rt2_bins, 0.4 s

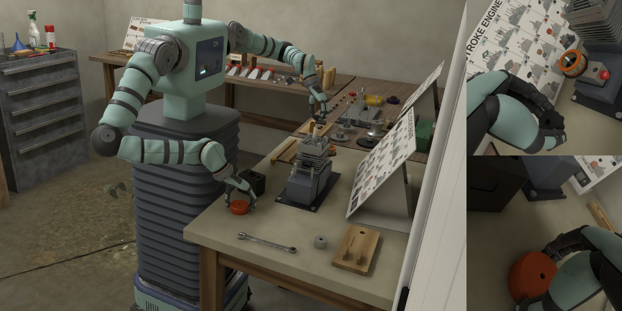R 338 -248 18, -1 0 -100, 93 36 -1, 56, tips 13 6 104, 18 74 105, 4 74 105. L 424 219 191, 0 0 -100, -91 42 0, 23, tips 13 -22 105, 18 -57 105, 3 -58 105. Base. Camera 827 -1275 694, -41 82 -41, 89 46 3

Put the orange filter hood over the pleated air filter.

0 128 129 130 128 128 128 131 128 135 127 128 124 128 128 127 127 128 128 128 128 128 128 229 128 128 128 128 128 128 128 128 128 128 128 128
